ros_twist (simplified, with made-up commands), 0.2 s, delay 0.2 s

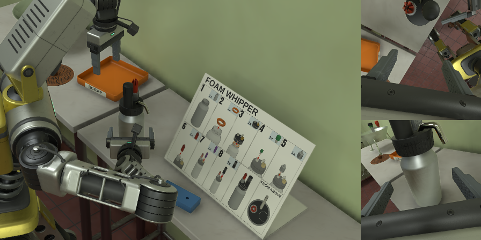R 336 34 120, 27 94 -19, 96 -28 0, 106. L 290 140 303, 0 0 -100, -77 -64 0, 80. Base. Camera -15 -1306 1262, 28 74 -62, 95 -31 5

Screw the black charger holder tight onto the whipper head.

finished: true
